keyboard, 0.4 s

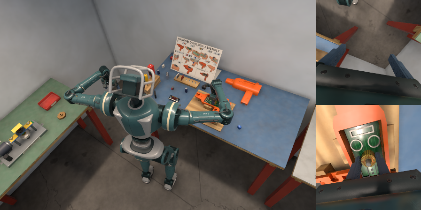R 270 1412 1050, 0 100 0, 56 0 83, 35. L -534 1317 1184, 0 100 1, -94 0 34, 110. Base. Camera 1471, -10 80 60, 99 12 0

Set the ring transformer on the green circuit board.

R> f1 z14
